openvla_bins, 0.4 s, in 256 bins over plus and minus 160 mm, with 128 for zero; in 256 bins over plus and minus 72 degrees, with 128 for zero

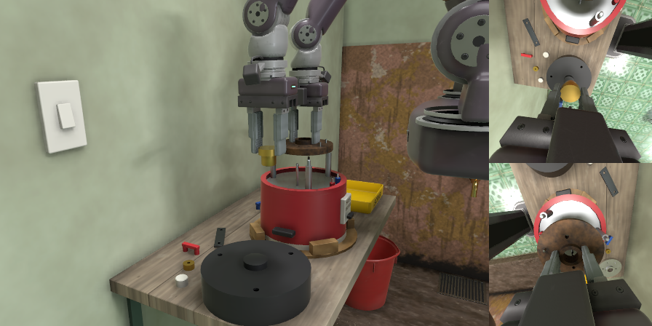R 139 -60 868, 4 97 25, -86 -10 49, 44. L 43 -30 682, 3 97 26, 87 10 -49, 36. Base. Camera 402, -3 -97 -25

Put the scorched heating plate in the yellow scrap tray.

168 91 172 128 128 128 91 128 128 128 128 128 128 0 128 128 128
